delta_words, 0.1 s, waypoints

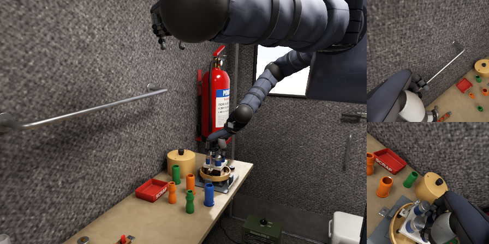R 126 440 1002, 1 100 0, -87 1 49, 12, tips 15 28 124, 15 65 125, 6 44 66, -10 40 58, -21 40 53. L -29 -9 725, 0 100 0, 81 0 -58, 29, tips 15 -17 125, 15 -77 126, 6 -44 74, -10 -40 66, -21 -39 60. Base. Camera 1305, 0 27 96, 100 2 0

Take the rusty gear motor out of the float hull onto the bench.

R up 54 near 1 tipaway 0 close 12t501516495i502485496m500501497r500501499l500500499 L right 17 down 38 away 29 open 1t499500500i500500500m500499500r500500500l501500500 B500500500
